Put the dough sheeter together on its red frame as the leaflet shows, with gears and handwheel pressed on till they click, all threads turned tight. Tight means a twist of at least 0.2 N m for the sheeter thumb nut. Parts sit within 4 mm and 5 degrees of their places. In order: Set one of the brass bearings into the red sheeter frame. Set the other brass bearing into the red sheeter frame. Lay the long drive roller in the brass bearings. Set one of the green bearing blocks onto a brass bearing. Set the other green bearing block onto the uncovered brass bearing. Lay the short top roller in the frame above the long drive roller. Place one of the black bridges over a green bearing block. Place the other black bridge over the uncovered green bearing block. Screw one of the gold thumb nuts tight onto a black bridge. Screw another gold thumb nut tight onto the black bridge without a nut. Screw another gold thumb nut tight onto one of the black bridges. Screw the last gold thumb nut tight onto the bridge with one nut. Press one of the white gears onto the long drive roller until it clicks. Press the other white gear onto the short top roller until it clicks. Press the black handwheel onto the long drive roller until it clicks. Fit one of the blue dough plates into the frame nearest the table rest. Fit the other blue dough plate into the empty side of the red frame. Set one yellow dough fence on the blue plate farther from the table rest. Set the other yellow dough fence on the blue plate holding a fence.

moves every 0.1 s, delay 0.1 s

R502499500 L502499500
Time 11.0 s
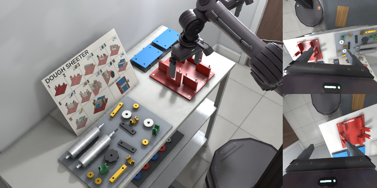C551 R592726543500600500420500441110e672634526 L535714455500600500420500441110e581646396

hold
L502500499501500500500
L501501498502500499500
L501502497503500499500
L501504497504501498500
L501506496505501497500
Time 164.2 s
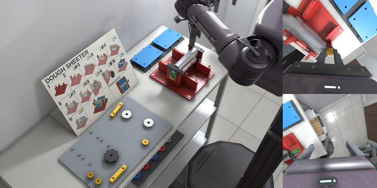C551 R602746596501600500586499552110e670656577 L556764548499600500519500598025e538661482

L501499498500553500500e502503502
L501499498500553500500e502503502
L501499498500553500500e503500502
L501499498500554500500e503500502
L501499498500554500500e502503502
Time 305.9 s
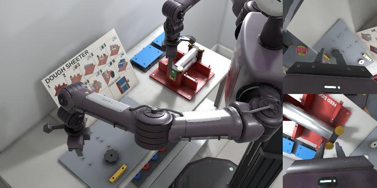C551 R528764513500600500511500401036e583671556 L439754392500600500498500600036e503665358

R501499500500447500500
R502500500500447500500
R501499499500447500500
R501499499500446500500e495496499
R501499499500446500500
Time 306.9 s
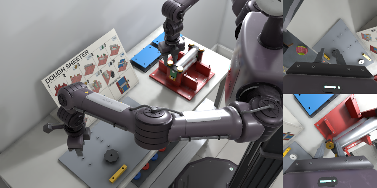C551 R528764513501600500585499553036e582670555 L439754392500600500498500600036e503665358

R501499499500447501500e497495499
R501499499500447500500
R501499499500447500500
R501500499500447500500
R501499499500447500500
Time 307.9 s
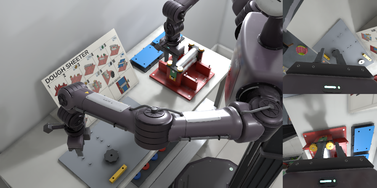C551 R528764513500600500416500554036e582668555 L439754392500600500498500600036e503665358

R501499499500469500500
R501500499500489500500e494496498
hold
hold
R501499499500501500464
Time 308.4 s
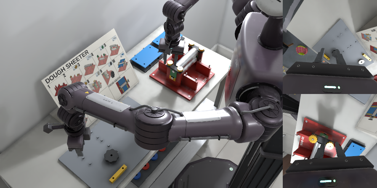C551 R528764513500600500402500519036e582667555 L439754392500600500498500600036e503665358

hold
R502499499500500500500
hold
hold
hold
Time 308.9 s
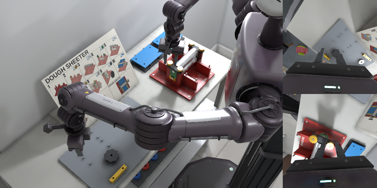C551 R528764513500600500402500519026e582667555 L439754392500600500498500600036e503665358

R501499500500504500500
R501499500500522500500
R501499500500542500500
R501499500500551500500
R501499500500553500500e494499498
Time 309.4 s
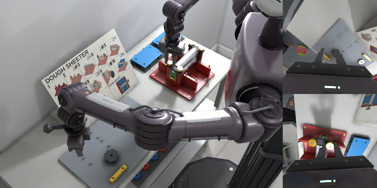C551 R528764513500600500419500558026e582669555 L439754392500600500498500600036e503665358

R501499499500553500500
R501499499500553500500
R501499499500553500500
R501499499500553500500
R502499499500553500500e495499498
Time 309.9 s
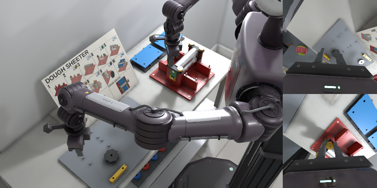C551 R528764513500600500505500600026e582670555 L439754392500600500498500600036e503665358

R502499499500553500500
R502499499500553500500
R502499499500553500500
R501499499500553500500
R501499499500553500500e494499498
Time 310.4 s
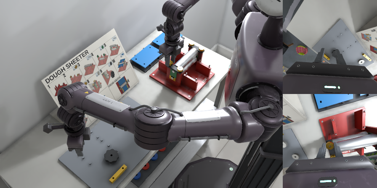C551 R528764513500600500587500549026e583671555 L439754392500600500498500600036e503665358

R501499499500553500500
R501499499500553500500
R501499499500554500500
R501499499500554500500e495499498
R501499499500553500500
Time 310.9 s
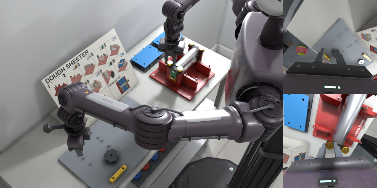C551 R528764513500600500588500453026e583671556 L439754392500600500498500600036e503665358

R501499499500552500500
R501499499500553500500
R501499499500554500500
R501499499500553500500e498499500
R501499499500553500500
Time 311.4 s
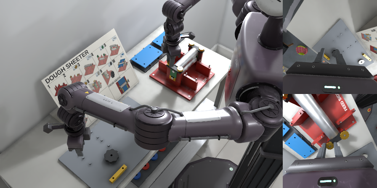C551 R528764513500600500508500400026e583672556 L439754392500600500498500600036e503665358

R501499499500553500500
R501499499500549500500
R501499499500531500500
R501499499500511500500
hold
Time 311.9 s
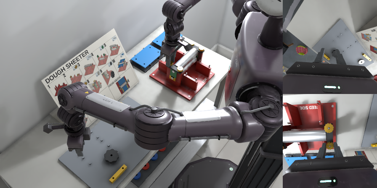C551 R528764513500600500436500423026e583673556 L439754392500600500498500600036e503665358

hold
R501499499500500500510
hold
hold
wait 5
R501499499500488500500
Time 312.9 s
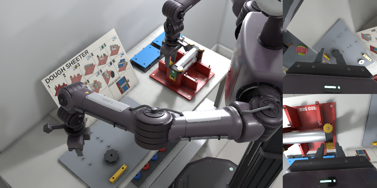C551 R528764513500600500436500423036e583673556 L439754392500600500498500600036e503665358

R501499499500467500500e496496499
R501499499500452500500
R501499499500447500500
R501499499500447500500
R501499500500447500500e497496500
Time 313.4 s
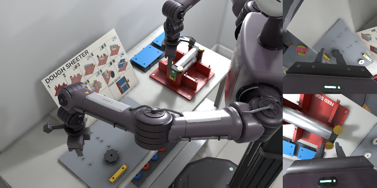C551 R528764513500600500503500400036e583672556 L439754392500600500498500600036e503665358

R501500500500447500500
R501499499500447500500
R502499499500447500500
R501499499500447500500e495496499
R501500499500447500500
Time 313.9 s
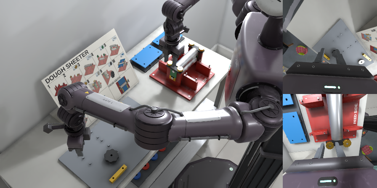C551 R528764513501600500586499449036e582671555 L439754392500600500498500600036e503665358

R501499499500446500500
R501499500500447500500
R501499500500447501500e497495499
R501499499500447501500
R501499499500447500500
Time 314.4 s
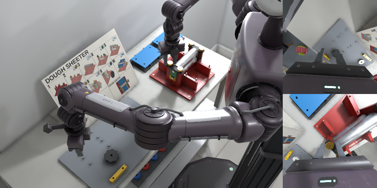C551 R528764513500600500589500546036e582669555 L439754392500600500498500600036e503665358

R501500499500446500500
R501499499500447500500
R501499499500447500500
R501499499500447500500e496496499
R501499499500447500500
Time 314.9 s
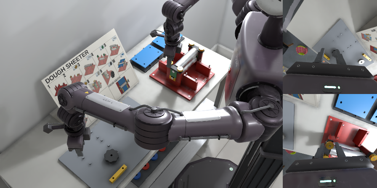C551 R528764513501600501509499600036e582669555 L439754392500600500498500600036e503665358

R501499499500447500500
R501499499500447500500
R501499499500446500500e498496500
R501499499500446500500
R501499499500447500500
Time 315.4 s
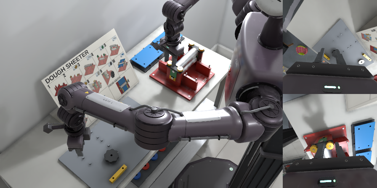C551 R528764513500600501420500560036e582668555 L439754392500600500498500600036e503665358

R501500499500459500500e496496499
R501500500500481500500
hold
R502499499500500500500
hold
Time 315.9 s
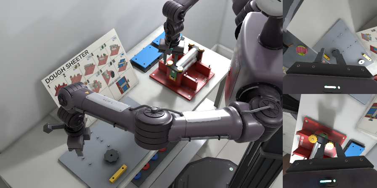C551 R528764513500600500402500518036e582667555 L439754392500600500498500600036e503665358

R501499499500500500464
hold
hold
hold
hold
hold
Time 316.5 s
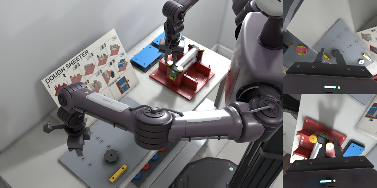C551 R528764513500600500402500517026e582667555 L439754392500600500498500600036e503665358

R501499500500512500500
R501499500500533500500
R501499500500548500500
R501499500500553500500
R501499500500553500500e496499499
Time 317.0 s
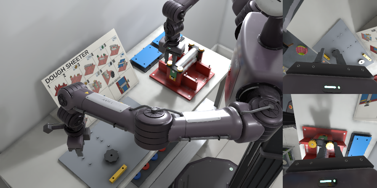C551 R528764513500600500424500565026e582669555 L439754392500600500498500600036e503665358

R501499500500553500500
R501499499500553500500
R502499499500553500500
R502499499500554500500e496498499
R502499499500553500500
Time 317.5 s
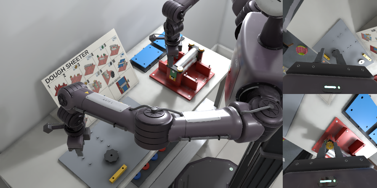C551 R528764513500600500514500599026e582669555 L439754392500600500498500600036e503665358

R502499499500553500500
R502499499500553500500
R502499499500553500500
R501499499500554500500
R501499499500554500500e496498499
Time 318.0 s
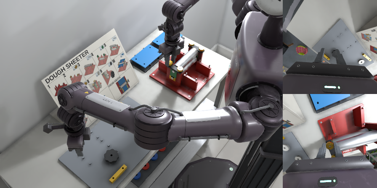C551 R528764513500600500591500541026e583671556 L439754392500600500498500600036e503665358

R501499499500553500500
R501499499500553500500
R501499499500553500500
R501499499500553500500
R501499499500554500500
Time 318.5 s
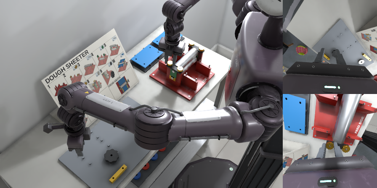C551 R528764513500600500584500445026e583671556 L439753392500600500498500600036e503665358

R501499499500554500500e495499498
R501499499500553500500
R501499499500553500500
R500499499500553500500
R500499499500553500500
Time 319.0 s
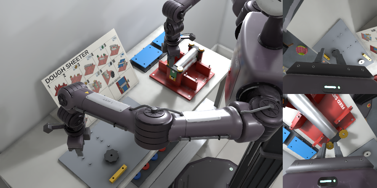C551 R528764513500600500498500400026e583672556 L439754392500600500498500600036e503665358

R500499499500553500500e498499500
R500499499500541500500
R500499499500520500500
hold
hold
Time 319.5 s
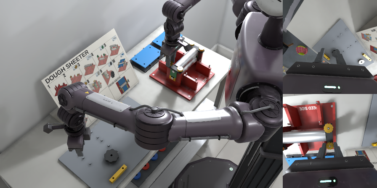C551 R528764513500600500436500423026e583672556 L439754392500600500498500600036e503665358

R501499499500500500510
hold
hold
hold
hold
hold
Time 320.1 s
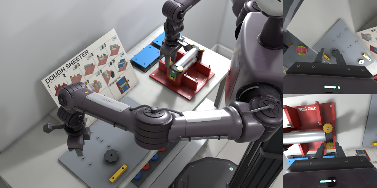C551 R528764513500600500436500424036e583672556 L439754392500600500498500600036e503665358

R501499499500496500500
R501499499500477500500
R501500500500457500500
R501500500500449500500e496496499
R501499499500448500500
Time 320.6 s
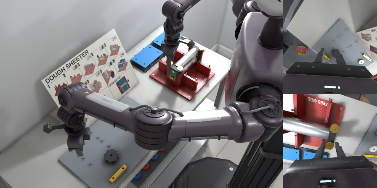C551 R528765513500600500483500401036e583672556 L439754392500600500498500600036e503665358

R501498499500447500500
R502499499500446500500
R502500499500447500500e495497499
R501499499500447500500
R501499499500447500500
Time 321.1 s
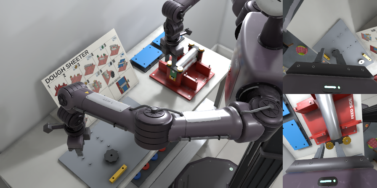C551 R528764513501600500575499433036e582671555 L439753392500600500498500600036e503665358

R501500499500447500500
R501499500500447500500e496497499
R501499500500447500500
R501499499500447501500
R501499499500447501500e495496498
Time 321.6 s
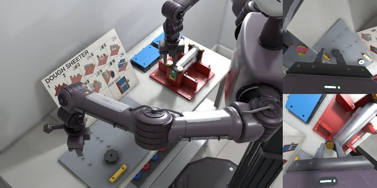C551 R528765513501600500596499527036e582671555 L439754392500600500498500600036e503665358

R501499499500447500500
R501499499500447500500
R501500499500446500500
R501499499500446500500
R501499499500447500500e496496499
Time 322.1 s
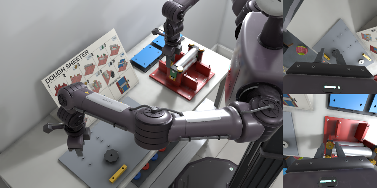C551 R528765513501600501528499596036e582670555 L439754392500600500498500600036e503665358

R501499499500447500500
R501499499500447500500
R501499499500447500500
R501499500500447500500e497497499
R501499500500447500500
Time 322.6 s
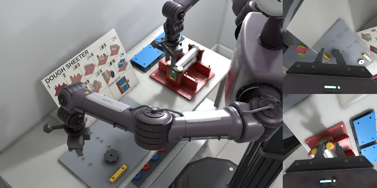C551 R528764513500600501434500575036e582668555 L439754392500600500498500600036e503665358

R501499499500447500500e496496499
R502500499500450500500
R501499499500469500500
R501499499500489500500
hold
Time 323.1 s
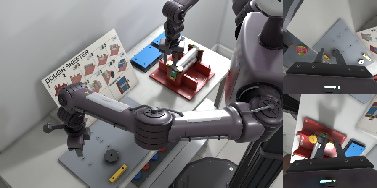C551 R528764513500600500401500517036e582668555 L439754392500600500498500600036e503665358

hold
R501499499500501500464
hold
hold
hold
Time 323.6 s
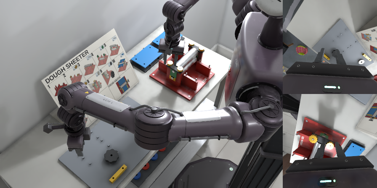C551 R528764513500600500402500517036e582668555 L439754392500600500498500600036e503665358

hold
hold
R501499500500503500500
R501499500500522500500
R501499500500543500500e498499500
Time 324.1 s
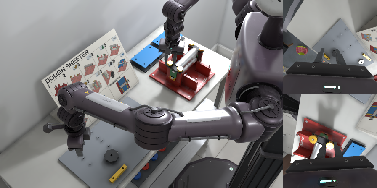C551 R528764513500600500405500531026e582668555 L439754392500600500498500600036e503665358

R501499500500552500500
R501499500500553500500
R501499500500554500500
R501499499500554500500e497499500
R501499499500554500500
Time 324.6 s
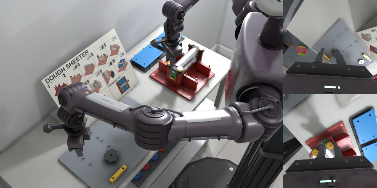C551 R528764513500600500475500597026e582669555 L439753392500600500498500600036e503665358

R501499499500554500500
R502499499500554500500
R502499499500554500500e497500499
R502499499500554500500
R502499499500554500500
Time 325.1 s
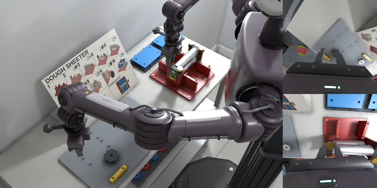C551 R528765513500600500569500572026e582670555 L439754392500600500498500600036e503665358

R501499499500554500500
R501499499500554500500e496500499
R501499499500554500500
R501499499500554500500
R501499499500554500500
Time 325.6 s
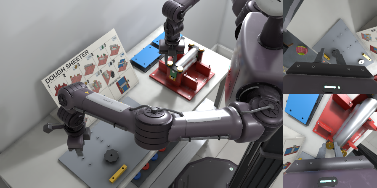C551 R528765513500600500598500479026e583671556 L439754392500600500498500600036e503665358

R501499499500554500500e496499499
R501499499500554500500
R501499499500555500500
R501499499500555500500
R501499499500551500500
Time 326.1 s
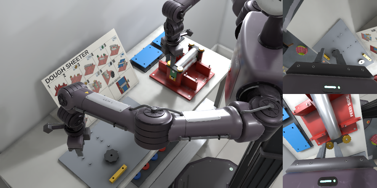C551 R528765513500600500534500406026e583672556 L439754392500600500498500600036e503665358

R501500499500533500500e496498499
hold
hold
hold
R501499499500501500531
hold
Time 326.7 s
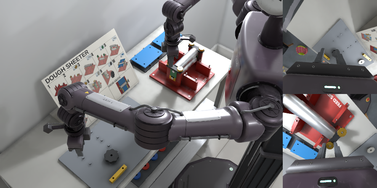C551 R528765513500600500506500400025e583671556 L439754392500600500498500600036e503665358

hold
hold
hold
hold
hold
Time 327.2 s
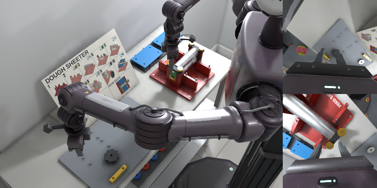C551 R528764513500600500506500400056e583671556 L439754392500600500498500600036e503665358

hold
R501497499
R501492499
R496489494499496500500
R488490485498489499500
R478495475496481499500
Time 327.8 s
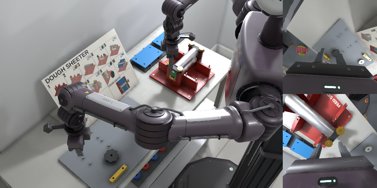C551 R525761511500600498513498401056e580670555 L439753392500600500498500600036e503665358

R469502467494472500500
R466507464493468501500e453496481
R465509463493466501500e453496479
R466510463493466502500e455500476
R467512462492467504500e459504474
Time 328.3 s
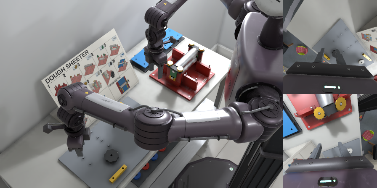C551 R506765492504599487566487426056e556669545 L439754392500600500498500600036e503665358

R467514464492467505500e462507472
R466515465492467505500e463508470
R467517465492467506500e465509466
R468519466492467507500e467508465
R470521467491468507500
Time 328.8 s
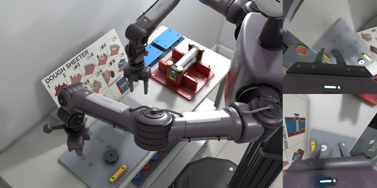C551 R488774472507597475598488482056e537672528 L439754392500600500498500600036e503665358

R472522470491470508500
R478524477493474507500
R486522485495481506500
R494516492496489504500
R499510498498495502500
